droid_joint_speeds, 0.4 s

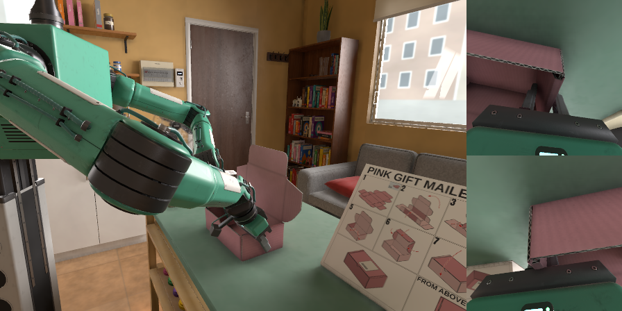R joints 68 33 -103 96 39 -48 59, 626 -99 25, 47 22 -86, -43 90 -1, 9. L joints 70 27 -105 106 44 -77 117, 529 88 39, 34 9 -94, -43 90 -6, 29. Torso joints 726. Base. Camera 476 -792 436, 8 98 -21, 100 -8 1

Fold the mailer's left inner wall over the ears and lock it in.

[0.00, 0.00, 0.00, 0.00, 0.00, 0.00, 0.00, 1.00, 0.00, -0.10, -0.13, 0.01, -0.22, -0.25, 0.15, 0.83, 0.001, 0.000, 0.000, 0.000]
